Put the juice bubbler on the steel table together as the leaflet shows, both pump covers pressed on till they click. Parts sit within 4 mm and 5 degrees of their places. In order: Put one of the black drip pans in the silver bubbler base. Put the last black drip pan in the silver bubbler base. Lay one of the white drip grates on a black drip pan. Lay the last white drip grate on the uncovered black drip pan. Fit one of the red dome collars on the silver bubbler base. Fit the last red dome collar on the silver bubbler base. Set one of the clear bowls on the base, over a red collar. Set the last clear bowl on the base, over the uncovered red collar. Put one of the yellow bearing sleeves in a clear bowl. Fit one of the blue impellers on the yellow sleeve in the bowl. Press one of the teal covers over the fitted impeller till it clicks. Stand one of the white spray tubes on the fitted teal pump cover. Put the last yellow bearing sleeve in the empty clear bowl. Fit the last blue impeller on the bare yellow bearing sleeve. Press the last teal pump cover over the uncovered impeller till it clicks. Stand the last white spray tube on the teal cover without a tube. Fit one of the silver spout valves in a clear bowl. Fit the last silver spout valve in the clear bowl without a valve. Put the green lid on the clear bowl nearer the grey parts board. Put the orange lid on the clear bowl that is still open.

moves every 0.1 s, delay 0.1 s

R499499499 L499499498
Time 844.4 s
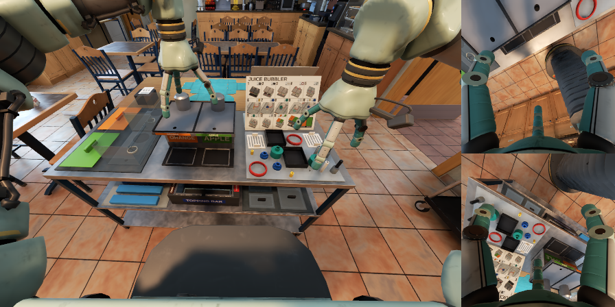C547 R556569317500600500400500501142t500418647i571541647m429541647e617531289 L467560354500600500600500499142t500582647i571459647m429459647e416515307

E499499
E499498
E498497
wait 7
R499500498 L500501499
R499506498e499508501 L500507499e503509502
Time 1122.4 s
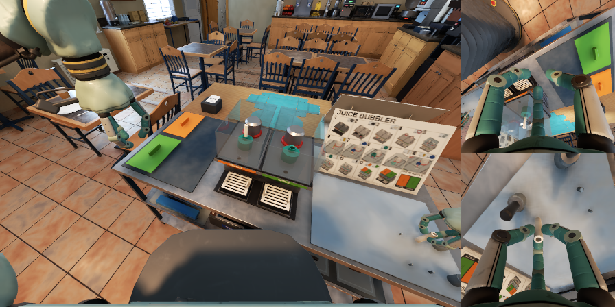C546 R664642285500600500400500504012t500486647i512507647m488507647e643560221 L436567323500600500407500538030t500523647i520489647m480488647e378531288

Rt500504498i494497496m506497496
Rt500507496i489494493m511494493
Rt500511493i485492490m515492490
R499496500t500510495i486492492
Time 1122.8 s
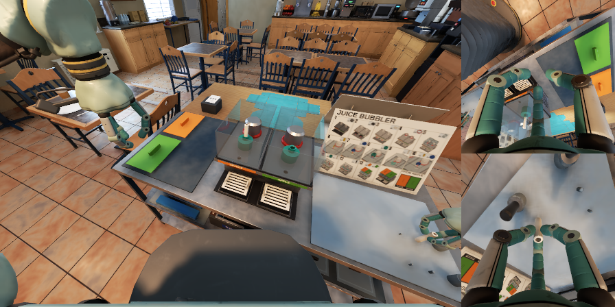C546 R664642285500600501400500504009t500487646i511506647m489506647e643560221 L436567323500600500407500538030t500523647i520489647m480488647e378531288

R499487500m514492492
R499477499
R499466499500501500500e499501494
R498460499
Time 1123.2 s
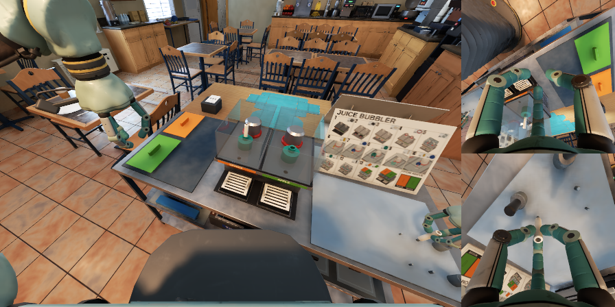C546 R664637285500600501400500504009t500487646i511506646m489506646e643560220 L436567323500600500407500538030t500523647i520489647m480488647e378531288

R496452502500502500500
R491449503
R478452511500503500500
R464460518500503500500
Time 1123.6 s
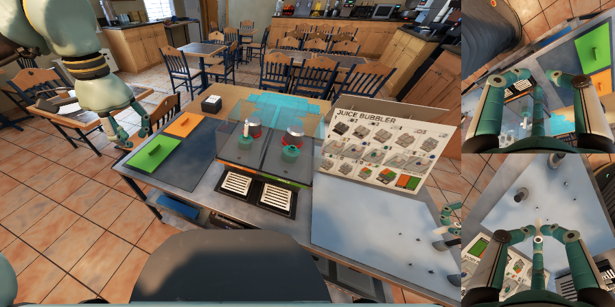C546 R662621286500600501400500506009t500487646i511506646m489506646e643559218 L436567323500600500407500538030t500523647i520489647m480488647e378530288

R451473525500503500500
R446483528499503500500
R443490530499503500500
R443491530500503500500
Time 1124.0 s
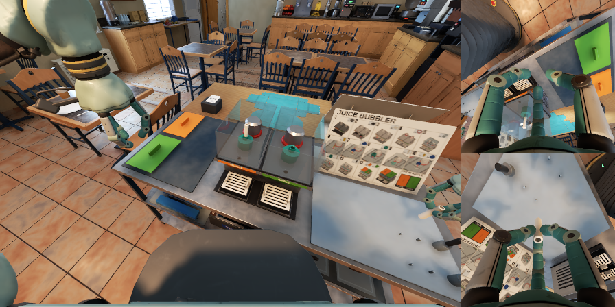C546 R646612295500600500401500510009t500487646i511506646m489506646e644558223 L436567323500600500407500538030t500523647i520489647m480488647e378530288

R443488529500503501500
R443484528500503501500
R446476527500503501500
R449469526e493489545
